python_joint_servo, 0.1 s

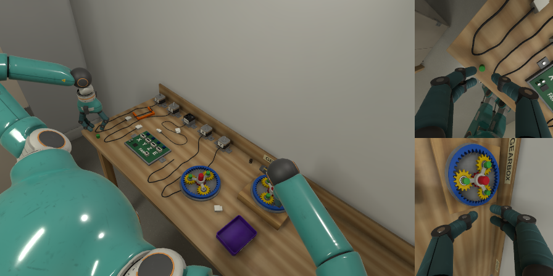R joints 111 92 -71 123 74 -74 61, 557 -286 143, 55 -5 -84, 84 3 55, 21, tips 0 -19 146, 12 19 146, -12 19 147. L joints 87 131 -74 128 -74 67 -29, 325 469 61, 2 1 -100, 68 -73 1, 25, tips 0 22 145, 12 -21 147, -12 -20 147. Torso joints 365. Base. Camera 11 -365 782, 58 45 -68, 67 -73 9
right.servo_j([1.935, 1.604, -1.236, 2.149, 1.288, -1.300, 1.065])
right.gripper.move(0.021)
right.move_thumb(0.000, -0.019, 0.146)
right.move_index(0.012, 0.019, 0.146)
right.move_middle(-0.012, 0.019, 0.147)
left.servo_j([1.526, 2.291, -1.297, 2.229, -1.287, 1.172, -0.498])
left.gripper.move(0.025)
left.move_thumb(0.000, 0.022, 0.145)
left.move_index(0.012, -0.021, 0.147)
left.move_middle(-0.012, -0.020, 0.147)
torso.move(0.365)
base.move(0.000, 0.000, 0.000)

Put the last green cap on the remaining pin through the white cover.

right.move_thumb(0.000, -0.020, 0.145)
right.move_index(0.012, 0.019, 0.147)
left.servo_j([1.503, 2.278, -1.322, 2.225, -1.301, 1.138, -0.475])
left.gripper.move(0.026)
